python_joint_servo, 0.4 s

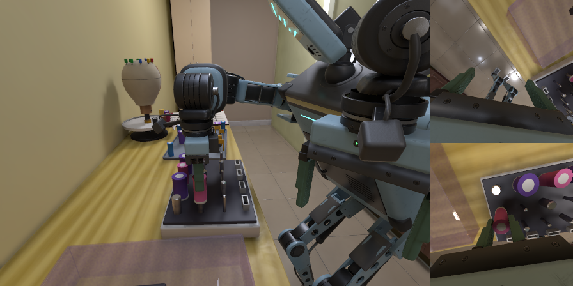R joints 134 -3 -88 65 -81 97 -100, 545 63 139, 0 -1 -100, -21 -98 1, 31. L joints 19 125 31 119 126 -85 69, 403 331 220, 1 0 -100, 47 -88 0, 110. Torso joints 311. Base. Camera 619 498 414, -23 -90 -38, -97 26 -2
right.servo_j([2.341, -0.045, -1.527, 1.132, -1.418, 1.688, -1.742])
right.gripper.move(0.031)
left.servo_j([0.332, 2.187, 0.549, 2.068, 2.199, -1.479, 1.212])
left.gripper.move(0.110)
torso.move(0.311)
base.move(0.000, 0.000, 0.000)

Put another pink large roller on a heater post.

right.servo_j([2.286, -0.032, -1.557, 1.168, -1.453, 1.638, -1.726])
right.gripper.move(0.027)
left.servo_j([0.331, 2.188, 0.549, 2.067, 2.199, -1.479, 1.211])
